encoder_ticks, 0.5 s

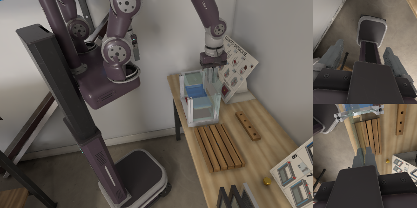R joints 32 24 19 109 -1 28 -88, 365 -378 336, 0 -1 -100, 84 -54 0, 8. L joints -14 1 40 124 0 15 14, 289 132 323, 0 0 -100, 0 -100 0, 94. Torso joints 861. Base. Camera -227 -806 813, 43 64 -64, 76 -63 -12
2407,2318,2268,3284,2039,2368,1049,8,1889,2059,2504,3463,2043,2215,2212,94,861,0,0,2048

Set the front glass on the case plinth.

2192,2276,2292,3335,2038,2336,1276,0,1890,2058,2505,3464,2045,2214,2209,94,861,0,0,2048
